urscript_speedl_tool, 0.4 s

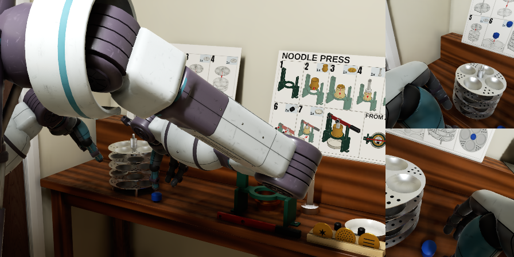R -81 550 1571, -17 97 16, 69 0 72, 40, tips 21 28 153, 34 88 155, 9 88 154. L -275 456 1539, 54 82 19, 33 0 -94, 18, tips 21 -31 153, 23 -85 155, 9 -54 92. Base. Camera 625, 0 24 97, 100 -1 0

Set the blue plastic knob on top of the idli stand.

speedl(in_tool([0.039, 0.003, 0.048, 0.00, 0.00, 0.00]), a=5) # right
rq_move(168) # right
set_thumb([0.000, 0.000, 0.000]) # right
set_index([0.000, 0.000, 0.000]) # right
set_middle([0.000, 0.000, 0.000]) # right
speedl(in_tool([0.000, 0.000, 0.000, 0.00, 0.00, 0.00]), a=5) # left
rq_move(217) # left
set_thumb([0.000, 0.000, 0.000]) # left
set_index([0.000, 0.000, 0.000]) # left
set_middle([0.000, 0.000, 0.000]) # left
set_base([0.000, 0.000, 0.000])
